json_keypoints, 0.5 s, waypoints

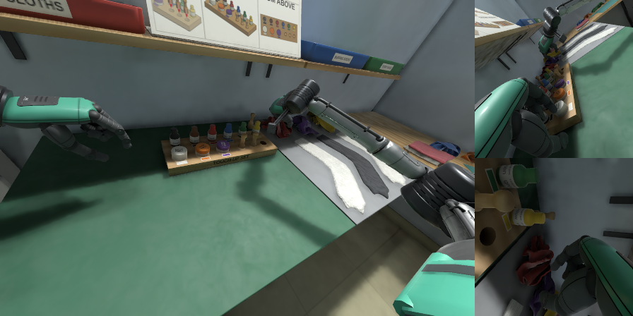R 649 -496 859, 13 -72 -68, 99 16 1, 22, tips 15 21 124, 15 72 125, 6 43 74, -10 40 66, -21 38 59. L 580 34 867, 5 -43 -90, -11 89 -43, 21, tips 15 -22 124, 15 -71 125, 6 -44 75, -10 -40 66, -22 -39 59. Base. Head -28 20. Camera 247 -44 1103, 64 -44 -63, -44 -88 17
{"right": {"points": [634.3, -409.4, 941.1, 628.7, -499.2, 858.9, 669.9, -492.5, 859.5], "thumb": [15.4, 21.1, 124.3], "index": [14.9, 72.2, 125.2], "middle": [6.1, 43.5, 74.0], "ring": [-9.9, 40.1, 65.9], "little": [-21.3, 38.4, 59.1]}, "left": {"points": [574.2, 85.9, 975.1, 578.1, 52.6, 858.1, 582.7, 16.2, 875.7], "thumb": [15.1, -22.0, 124.4], "index": [15.5, -71.3, 125.5], "middle": [6.5, -44.0, 74.7], "ring": [-10.0, -40.0, 65.8], "little": [-21.7, -38.8, 59.4]}, "base": [0.0, 0.0, 0.000], "head": [-0.490, 0.350]}

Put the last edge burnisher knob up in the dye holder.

{"right": {"points": [745.6, -386.2, 920.0, 773.6, -472.6, 838.7, 809.0, -450.9, 838.6], "thumb": [15.4, 20.1, 124.3], "index": [14.9, 73.2, 125.2], "middle": [6.0, 43.7, 74.3], "ring": [-9.9, 40.0, 65.9], "little": [-20.6, 38.6, 58.8]}, "left": {"points": [574.3, 86.2, 975.0, 578.0, 52.8, 858.0, 582.7, 16.4, 875.7], "thumb": [15.2, -22.7, 124.4], "index": [15.4, -71.1, 125.4], "middle": [6.4, -43.9, 74.7], "ring": [-10.0, -39.9, 65.9], "little": [-21.5, -39.3, 59.3]}, "base": [0.0, 0.2, 0.000], "head": [-0.488, 0.350]}
